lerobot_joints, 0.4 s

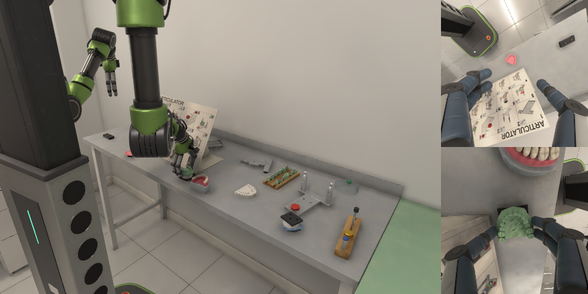R joints -31 -10 93 -29 -55 -130, 408 -78 36, -2 -1 -100, -99 15 2, 54, tips 0 -35 145, 12 34 146, -12 37 146. L joints 9 -1 136 -23 -99 -155, 427 319 332, 0 0 -100, 71 71 0, 74, tips 0 46 146, 12 -45 147, -12 -45 147. Torso joints 826. Base. Camera -476 -740 639, 80 44 -41, 49 -87 0
{"right_j1.pos": -30.6, "right_j2.pos": -10.5, "right_j3.pos": 93.2, "right_j4.pos": -29.4, "right_j5.pos": -54.7, "right_j6.pos": -129.9, "right_grip.pos": 42, "right_thumb_x.pos": 0.0, "right_thumb_y.pos": -35.2, "right_thumb_z.pos": 144.7, "right_index_x.pos": 11.5, "right_index_y.pos": 34.4, "right_index_z.pos": 146.4, "right_middle_x.pos": -11.5, "right_middle_y.pos": 36.6, "right_middle_z.pos": 146.5, "left_j1.pos": 8.9, "left_j2.pos": -1.5, "left_j3.pos": 136.1, "left_j4.pos": -22.9, "left_j5.pos": -99.5, "left_j6.pos": -154.8, "left_grip.pos": 58, "left_thumb_x.pos": 0.0, "left_thumb_y.pos": 46.0, "left_thumb_z.pos": 145.6, "left_index_x.pos": 11.5, "left_index_y.pos": -45.0, "left_index_z.pos": 147.0, "left_middle_x.pos": -11.5, "left_middle_y.pos": -44.7, "left_middle_z.pos": 146.7, "t1.pos": 826.0, "forward.pos": 0.0, "left.pos": 0.0, "turn_left.pos": 0.0}

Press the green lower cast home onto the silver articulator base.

{"right_j1.pos": -30.4, "right_j2.pos": -11.5, "right_j3.pos": 99.9, "right_j4.pos": -27.7, "right_j5.pos": -59.8, "right_j6.pos": -133.0, "right_grip.pos": 31, "right_thumb_x.pos": 0.0, "right_thumb_y.pos": -11.5, "right_thumb_z.pos": 138.5, "right_index_x.pos": 11.5, "right_index_y.pos": 14.5, "right_index_z.pos": 141.6, "right_middle_x.pos": -11.5, "right_middle_y.pos": 14.7, "right_middle_z.pos": 141.6, "left_j1.pos": 8.9, "left_j2.pos": -1.5, "left_j3.pos": 136.2, "left_j4.pos": -22.9, "left_j5.pos": -99.5, "left_j6.pos": -154.8, "left_grip.pos": 58, "left_thumb_x.pos": 0.0, "left_thumb_y.pos": 45.7, "left_thumb_z.pos": 145.4, "left_index_x.pos": 11.5, "left_index_y.pos": -45.3, "left_index_z.pos": 147.0, "left_middle_x.pos": -11.5, "left_middle_y.pos": -45.0, "left_middle_z.pos": 146.7, "t1.pos": 826.1, "forward.pos": 0.2, "left.pos": -0.2, "turn_left.pos": 0.0}
